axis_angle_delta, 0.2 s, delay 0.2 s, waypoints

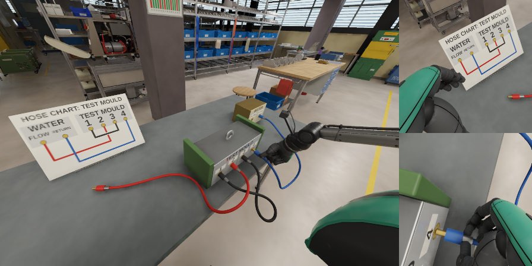R 404 -429 879, 29 63 -72, 20 -78 -60, 1, tips 16 35 106, 19 56 108, 7 45 63, -10 43 56, -22 42 50. L 384 361 1117, 4 -38 -92, -100 -9 0, 96, tips 15 12 123, 21 -106 124, 4 -106 126, -13 -106 122, -28 -105 102. Base. Camera 135 -32 1313, 73 -29 -62, -34 -94 4

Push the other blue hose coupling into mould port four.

right position: 0.2 -0.1 0.2; rotation: -0.45 0.36 0.82 0.6; gripper: 0.0; thumb: 0.5 1.5 -0.9; index: 0.3 -1.5 -1.0; middle: 0.0 -0.1 0.0; ring: -0.1 0.0 0.0; little: 0.0 0.0 0.0
left position: 0.1 0.1 -0.1; rotation: -0.42 0.91 -0.01 0.1; thumb: 0.0 0.0 0.1; index: 0.0 0.0 0.1; middle: 0.0 0.1 0.0; ring: 0.0 0.0 0.0; little: 0.0 0.0 0.0
base: 0.0 0.1 0.0
